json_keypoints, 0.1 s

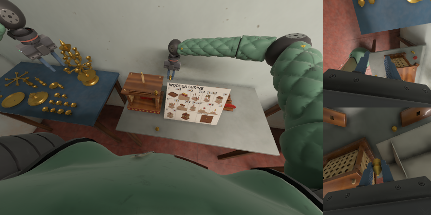R 750 46 1004, -28 4 -96, -15 -99 0, 22. L 499 606 1232, 0 0 -100, 93 -38 0, 40. Base. Head 9 59. Camera 130 17 1590, 51 8 -86, 16 -99 0
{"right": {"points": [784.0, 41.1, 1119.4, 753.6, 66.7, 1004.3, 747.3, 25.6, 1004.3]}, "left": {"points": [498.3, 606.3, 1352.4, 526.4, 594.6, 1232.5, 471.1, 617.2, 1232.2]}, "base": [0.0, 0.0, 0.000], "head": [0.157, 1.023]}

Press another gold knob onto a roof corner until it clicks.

{"right": {"points": [775.6, 75.4, 1160.5, 744.5, 94.0, 1045.6, 739.0, 74.7, 1045.7]}, "left": {"points": [498.1, 606.5, 1352.4, 526.2, 594.8, 1232.6, 471.0, 617.3, 1232.2]}}
